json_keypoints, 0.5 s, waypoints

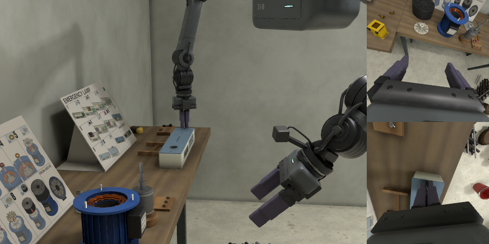R 96 -604 896, 0 0 -100, -97 24 0, 7. L 466 464 1012, 54 -48 -69, -58 -81 11, 94. Base. Camera 974 1170 1383, -43 -87 -23, -90 45 -2
{"right": {"points": [95.5, -604.9, 1016.1, 108.9, -607.6, 896.1, 82.3, -601.0, 896.1]}, "left": {"points": [401.2, 521.2, 1094.8, 433.0, 417.6, 1018.0, 499.3, 509.5, 1006.0]}, "base": [0.0, 0.0, 0.000]}

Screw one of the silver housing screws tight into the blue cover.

{"right": {"points": [96.0, -603.8, 1015.8, 97.1, -613.9, 895.8, 94.8, -593.7, 895.8]}, "left": {"points": [401.0, 520.7, 1094.6, 432.8, 417.1, 1017.8, 499.1, 509.1, 1005.8]}}
